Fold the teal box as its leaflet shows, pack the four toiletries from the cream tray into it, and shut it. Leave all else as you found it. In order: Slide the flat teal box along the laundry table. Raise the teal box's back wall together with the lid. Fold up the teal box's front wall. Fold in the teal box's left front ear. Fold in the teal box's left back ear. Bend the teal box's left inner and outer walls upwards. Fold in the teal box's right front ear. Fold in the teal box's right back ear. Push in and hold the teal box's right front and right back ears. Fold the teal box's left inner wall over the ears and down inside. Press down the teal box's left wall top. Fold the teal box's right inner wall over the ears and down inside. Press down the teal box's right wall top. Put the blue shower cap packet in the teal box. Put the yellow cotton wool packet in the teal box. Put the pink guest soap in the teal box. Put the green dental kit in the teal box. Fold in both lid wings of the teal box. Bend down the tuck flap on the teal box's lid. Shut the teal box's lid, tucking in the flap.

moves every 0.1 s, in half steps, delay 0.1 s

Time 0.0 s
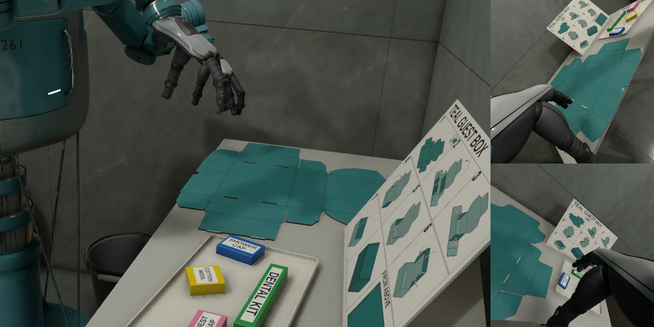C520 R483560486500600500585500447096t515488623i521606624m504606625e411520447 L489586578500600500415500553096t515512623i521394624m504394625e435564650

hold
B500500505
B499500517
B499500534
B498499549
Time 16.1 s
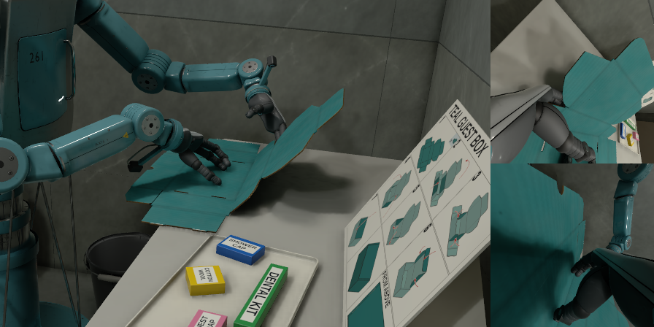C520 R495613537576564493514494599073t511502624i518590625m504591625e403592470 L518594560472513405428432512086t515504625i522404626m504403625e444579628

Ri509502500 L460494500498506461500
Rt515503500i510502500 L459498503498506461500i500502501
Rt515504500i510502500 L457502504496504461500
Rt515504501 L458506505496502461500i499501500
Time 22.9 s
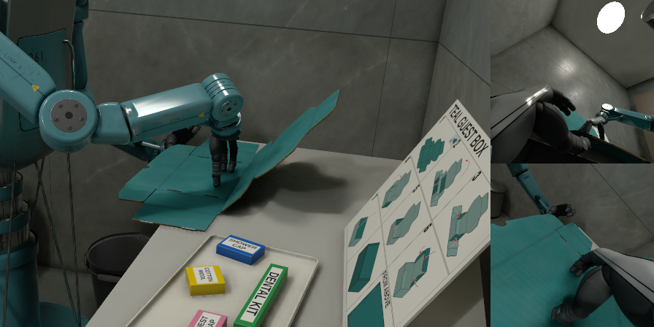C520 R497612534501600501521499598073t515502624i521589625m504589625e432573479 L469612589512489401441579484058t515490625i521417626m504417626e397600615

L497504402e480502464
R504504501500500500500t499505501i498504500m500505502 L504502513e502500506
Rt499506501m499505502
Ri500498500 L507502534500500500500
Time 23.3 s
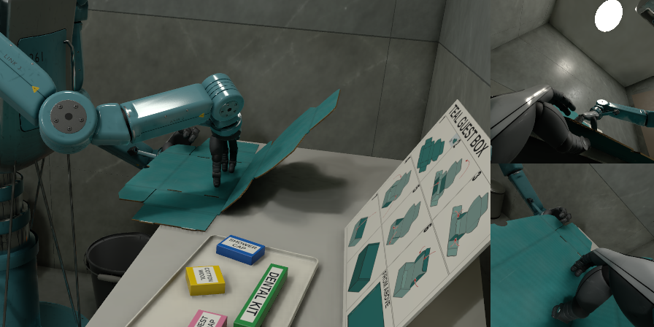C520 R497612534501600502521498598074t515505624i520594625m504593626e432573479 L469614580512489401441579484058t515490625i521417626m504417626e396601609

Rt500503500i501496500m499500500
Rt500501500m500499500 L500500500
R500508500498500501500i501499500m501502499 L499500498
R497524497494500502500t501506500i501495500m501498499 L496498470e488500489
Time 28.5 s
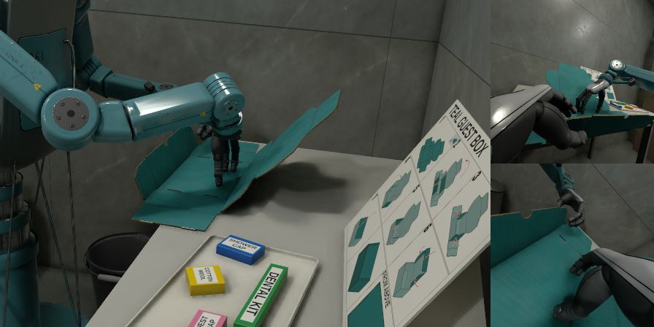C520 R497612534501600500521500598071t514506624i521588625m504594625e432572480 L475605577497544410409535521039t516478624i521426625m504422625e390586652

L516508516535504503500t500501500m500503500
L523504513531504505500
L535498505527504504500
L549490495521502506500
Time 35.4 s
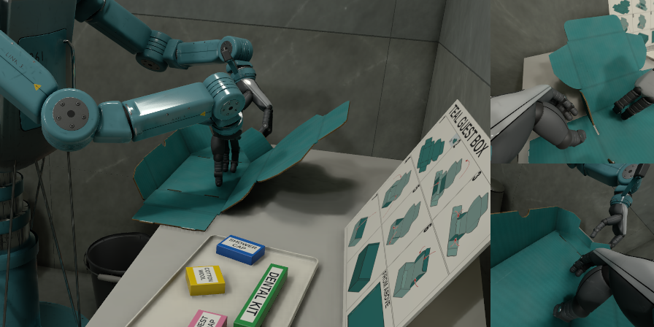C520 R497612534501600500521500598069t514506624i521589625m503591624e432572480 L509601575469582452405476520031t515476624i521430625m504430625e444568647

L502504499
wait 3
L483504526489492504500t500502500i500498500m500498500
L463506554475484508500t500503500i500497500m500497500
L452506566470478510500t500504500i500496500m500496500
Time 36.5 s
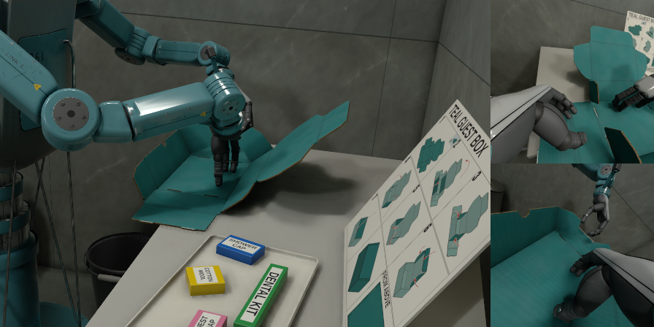C520 R497612534501600500521500598069t514506624i521589625m503591624e432572480 L497602588475565428404472509040t515480624i521426625m504426625e424567664

L449510536470480510500t500502500i500498500m500498500e428470543
L446512534468480511500t500504500i500495500m500495500
L446512534468480512500t500502500i500498500m500498500
L447514532470478512500t500505500i500495500m500495500
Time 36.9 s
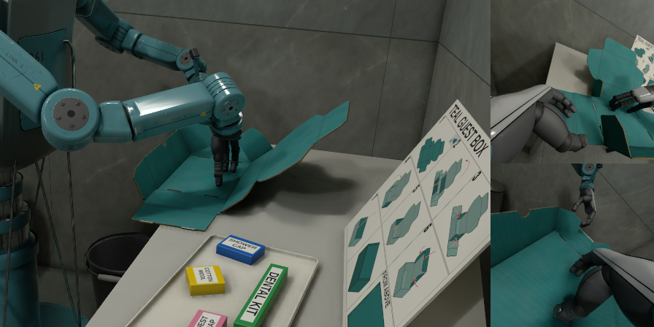C520 R497612534501600500521500598069t514506624i521589625m503591624e432572480 L485602596484545412405467501047t515484624i521422625m504422625e408561673

L449514531470478510500t500502500i500498500m500498500
L454516528470478510500t501505500i500495500m500495500
L463520521470478510500t501502500i500498500m500498500
L474524511470480510500t500506500i500495500m500495500
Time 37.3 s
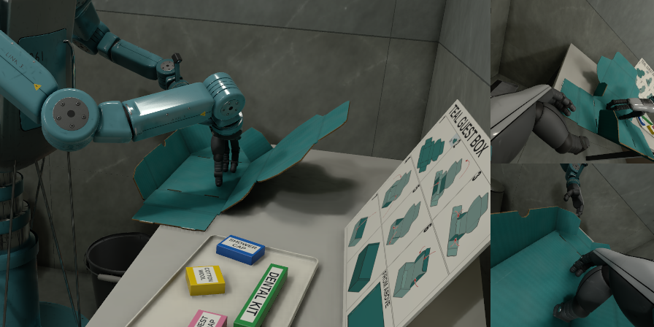C520 R497612534501600500521500598069t514506624i521589625m503591624e432572480 L475603602496523403408460494056t515488624i521418625m504418625e389564672

L480528504468480511500t500502500i500498500m500499500
L485530501470480510500t500506500i500495500m500495500
L489532497471480509500t500502500i500498500m500498500
L498536488477484507500t500505500i500496500m500495500
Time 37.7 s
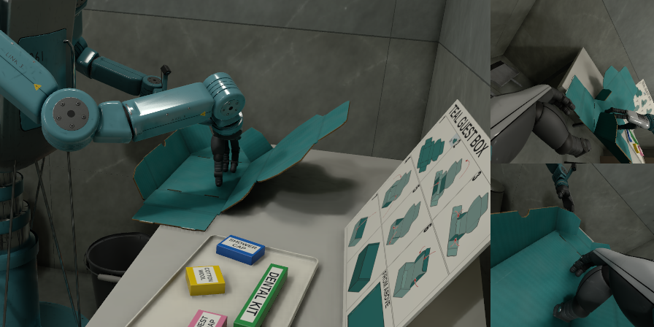C520 R497612534501600500521500598069t514506624i521589625m503591624e432572480 L470607604509504400412453490063t515492624i521414625m504414625e376575662

L507538477483488506500t500503500
L522532470490494503500
L534522468
L534506476506504498500
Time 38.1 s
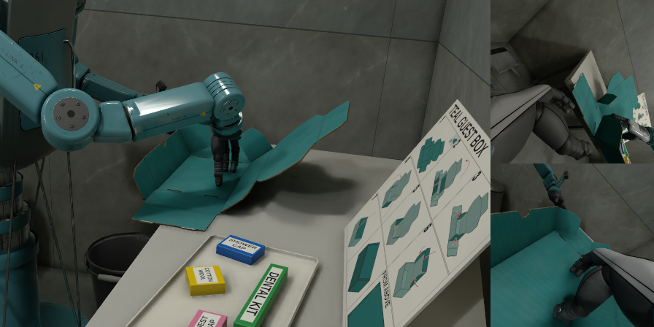C520 R497612534501600500521500598069t514506624i521589625m503591624e432572480 L470613601520489403416447489072t515497624i521410626m504409625e374583652

L529494486513510494500
L519486494520516489500
L511484501525518487500
L505482503529520486500
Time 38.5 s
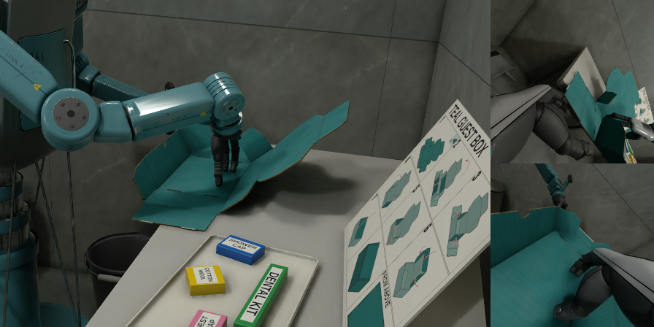C520 R497612534501600500521500598069t514506624i521589625m503591624e432572480 L476614596513495401413452491073t515497624i521410625m504409625e381583654

L505480503529522484500
L505482503528522482500
L507482502526522483500e530468534
L510484499525518481500
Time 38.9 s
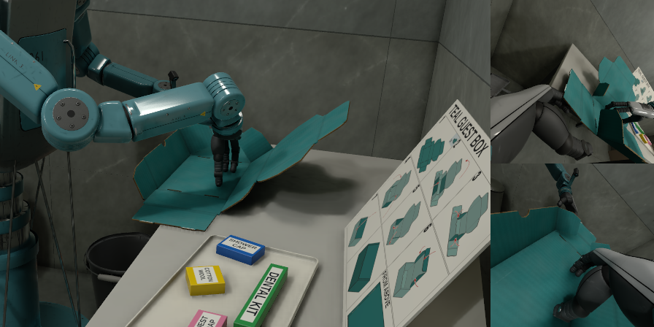C520 R497612534501600500521500598069t514506624i521589625m503591624e432572480 L476610597500513401407463495073t515497624i521409625m504409625e387577662

L513484496524516475500
L515488495522512472500
L517490494522510470500
L518490492522510470500i501499500
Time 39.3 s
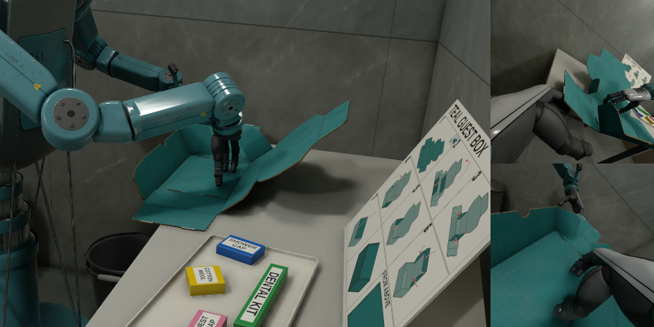C520 R497612534501600500521500598069t514506624i521589625m503591624e432572480 L478607597492534406402481502073t515497624i521410625m504409625e392573666

L518490492522512470500
L518490492519512468500
L518490490519510468500
L515490489519510468500
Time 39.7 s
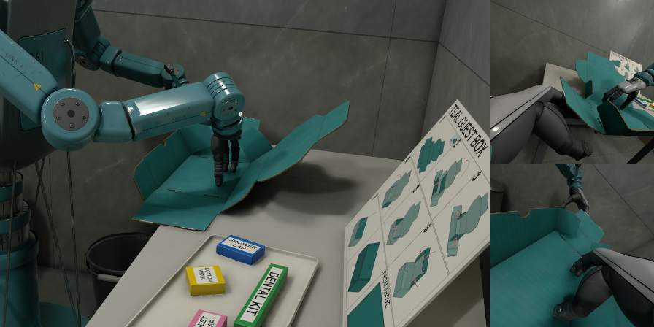C520 R497612534501600500521500598069t514506624i521589625m503591624e432572480 L481606596494549413400503509073t515497624i521410626m504409625e394574666

L515490487519510467500
L513490483517510467500
L513488481515510468500
L512488479514510466500
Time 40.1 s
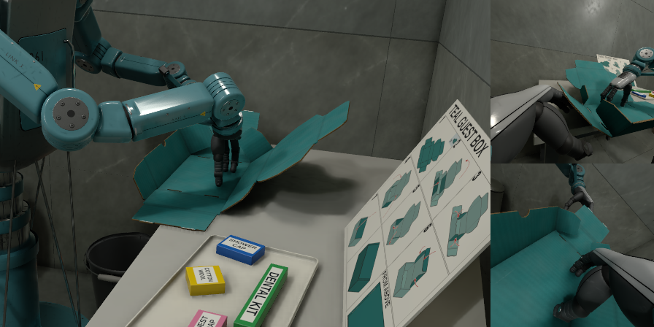C520 R497612534501600500521500598069t514506624i521589625m503591624e432572480 L484604594500560420404522516073t515497624i521410626m504409625e395576664

L513486477512510465500
L512484471510512465500i501499499
L510480465508512466500
L508476460503512465500
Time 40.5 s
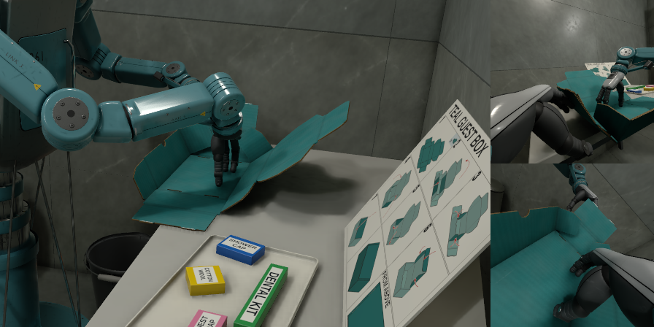C520 R497612534501600500521500598069t514506624i521589625m503591624e432572480 L486600589512566426416546528073t515497624i521410625m504409625e396580660

L508476460501512466500
L506486475501508479500i501498500
L504498492501502496500
L501514515499496515500i501498501
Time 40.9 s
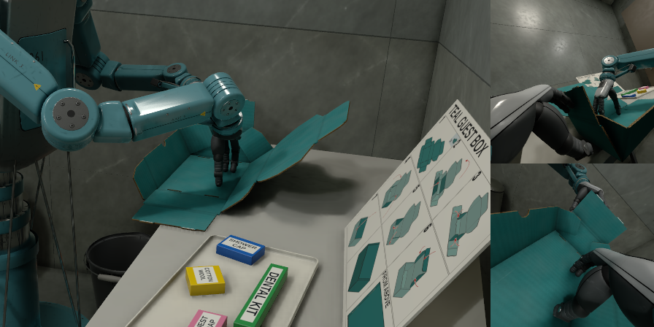C520 R497612534501600500521500598069t514506624i521589625m503591624e432572480 L488596581521564427431563535073t515497624i522410625m504409625e397585654

L498526532499490528500i500498501
L498532545498488532500
L496534552497490530500i500501500
L493530563499494521500i500501500
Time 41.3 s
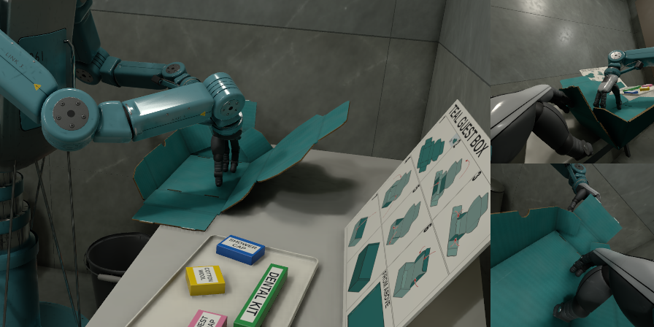C520 R497612534501600500521500598069t514506624i521589625m503591624e432572480 L486600587515566427420552530074t515497624i522407626m504409625e396581658

L491522576500496513500i500501500
L494504590500498506500i499501500
L496490592
L500488559
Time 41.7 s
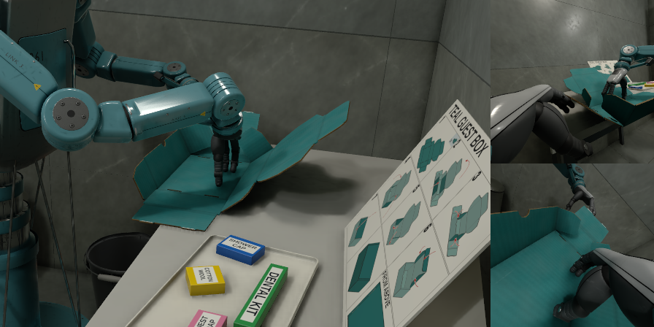C520 R497612534501600500521500598069t514506624i521589625m503591624e432572480 L484604600511567427414543527074t515497624i522408626m504409625e390578662

L502496520
hold
hold
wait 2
L506502500
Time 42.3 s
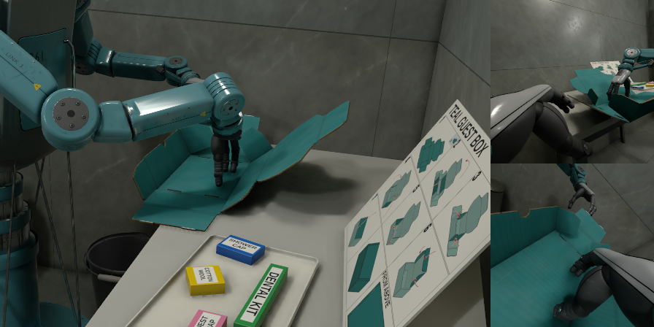C520 R497612534501600500521500598069t514506624i521589625m503591624e432572480 L484601611510567427414543527073t515497624i521409626m504409625e389577663

hold
hold
hold
R492526490 L510480497509512501500e525474525
R491508486 L517458494519524500500t500499500i500501500m500501500e554454541
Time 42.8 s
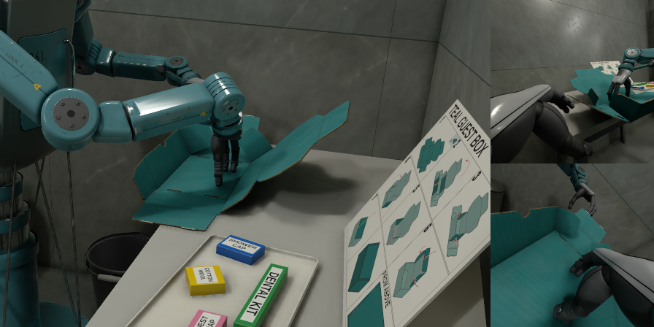C520 R497612534501600500521500598069t514506624i521589625m503591624e432572480 L484601611510567427414543527073t515497624i521409626m504409625e389577663

R483494474497502503500 L519448494523530499500e566446541
R474482460499504503500m501496501 L515448493520532498500
R466476440503508503500 L513450489521532499500
R456478424508512504500i500499500m500498500 L515456480523530499500t500499500
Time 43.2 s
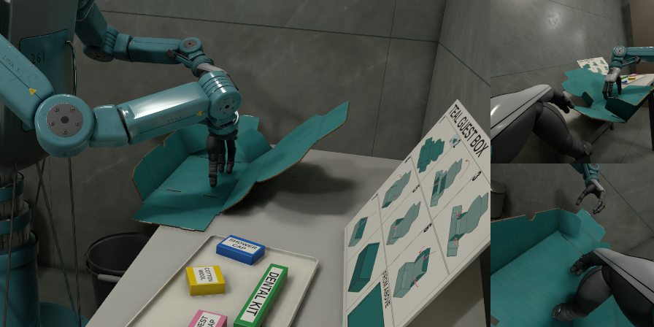C520 R494610529499600499523501597072t515504624i521590625m504592625e430574475 L487592610497577436422538549072t515497624i521410626m504410625e402567671

R451484415509514503500m500498500 L512466460523530499500i500501500m500501500
R451486415509516503500t500502500i500498500m500498500 L510476440520530498500
R458490423513520506500t500503500i500497500m500499500 L509486424520530498500
R466494433517526507500t501509500i500493500m500497499 L507492411521530499500t500499500i500499500
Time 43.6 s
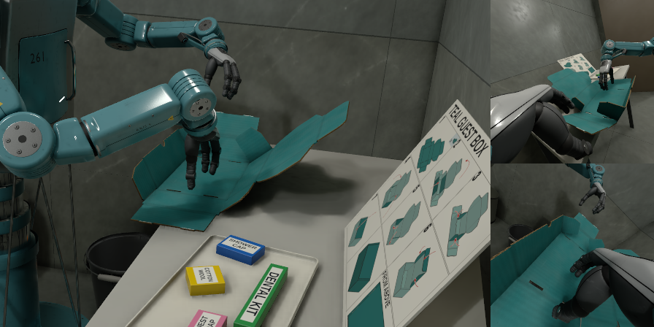C520 R484606513498600506533496594070t515504624i521589625m504589625e418579460 L489585602485586452435529571071t515496624i521410625m504410625e417560672

R472498440519528506500t500501500i500498500m500499500 L507492405521530499500i500501500
R473500444520530508500t500508500i500494500m500496500 L506492403520530498500t500498500i500499500
R474500445520530508500t500499500i501500500 L504494404522532497500t500499500i500501500m500501500
R474500447520530508500t500501500i500499500 L505496406520530498500i500501500
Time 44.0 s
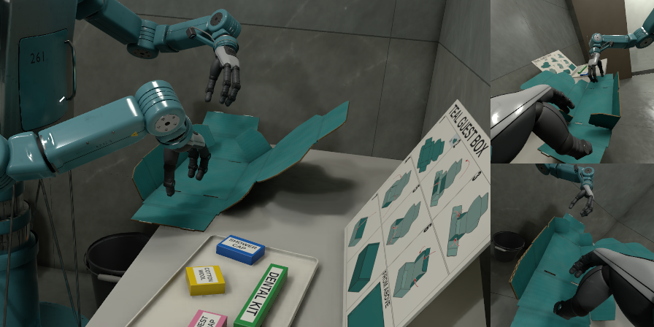C520 R478605500495598520552486584062t515509625i521584625m504587625e405582451 L490583584477593470453516587070t515495624i521410625m504411625e436563660

R474500447519530506500i500501500m500498500 L506504408518526498500
R474500447519530506500t500501500i500499500m500497500 L502518411514522498500
R474502454521532508500t500503500i500497500m500499500 L501538413510514499500
R475504462521532508500t500501500m500498500 L500556418506506498500
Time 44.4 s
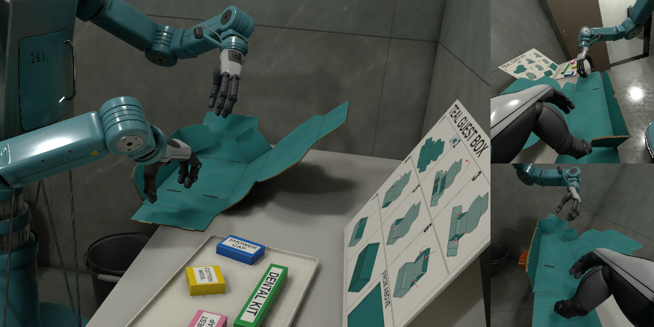C520 R473604491496594533568479570059t515510625i521583625m504584625e391584446 L491584567474596487470505595069t515495624i521411625m504411625e451563642

R476506478519530506500t500504500i500497500m500498500 L499570425502502499500
R477508495519530506500t500510499i500493500m500495499 L497576432
R478510509519530506500t500501500i500499500m500499500 L497580444
R478510518521530508500t500507499i500494500m500497500 L496578457
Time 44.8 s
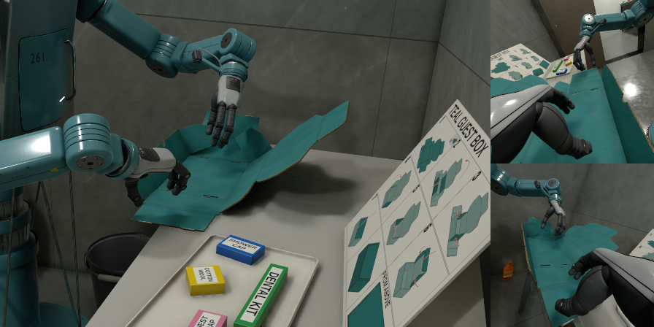C520 R467605485501587548584473546050t515515624i521579625m504581625e379587446 L490598549473596492475501597069t515495624i521411625m504411625e454568628

R477510520521530508500t500498500i500501500e445524539 L498566475
R477510520519532506500t500500501i500499500 L498552488
R479510519519532506500t500498500m500498500 L501540496
R479510519521530506500t500501500i500499500m500498500 L498538501
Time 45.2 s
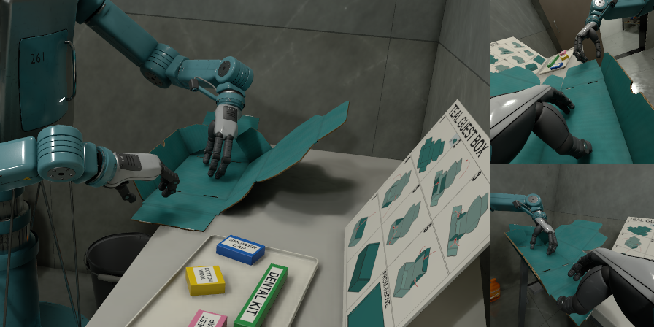C520 R463607489510580560594472522045t515517624i521576625m504578625e367591454 L490612542474596491475502597068t515495624i521411625m504413625e452573623

R479514519521530506500t500503499i500498500m500499500 L497538505
R481512519519528506500t500509499i500495500m500498500 Lm499495502
R489508512512518504500t500501500i500499500m500499500 Lt499497501m498494502
Ri500501500 Lt498497501m498493503
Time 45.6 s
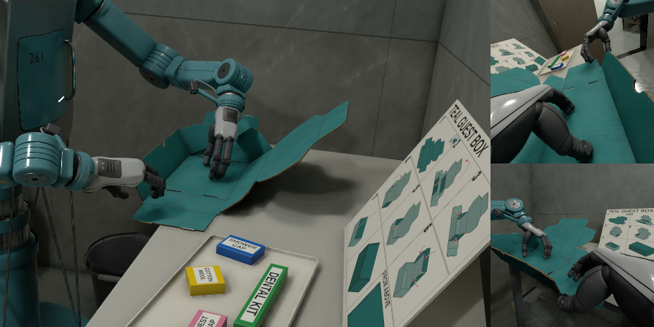C520 R458608493521571568597475497040t515520624i521574625m504576625e355594465 L490612542475596491475503597068t516497624i521411625m506416624e452573622

Lt498497501m497492503
R504500501t500498500 Lt498496501
R506500506 Lt497496501m497491503
R516502529 Lm497490503
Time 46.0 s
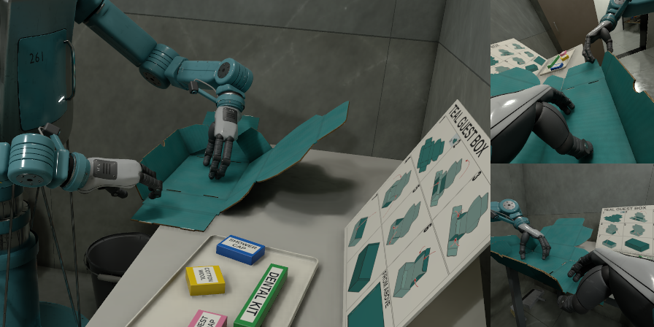C520 R458609494522570568597476493041t515520624i521575625m504576625e354594466 L490612542475596491476503597068t516496624i521411625m505416624e452573622

R529502549499500503500 Lt497496500m496489503
R544496545496500508500
R556486528495498510500 Lt499498500i500502500m498495502
R563480519492496513500 Lt499494500i500505500m499499501
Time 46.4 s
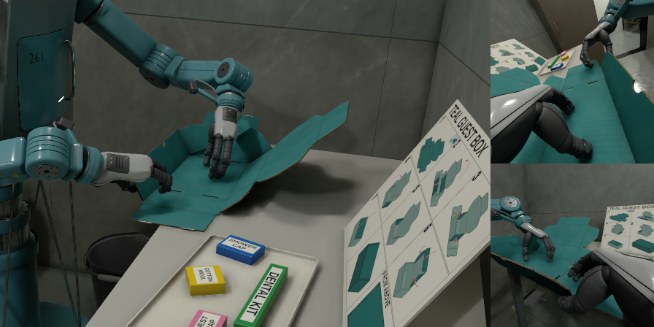C520 R462608502520571567597478494042t515519624i521575625m504576625e360597470 L490612542475596491476503597067t516495625i521411625m505415624e452574622

R566480523489496516500e601506507
R561484537487496519500 Lt499494500i500502500m499498501
R550490551485496520500e589494507 Lt499495500i500499500
R533500561483498518500e570490502 Lm499497501
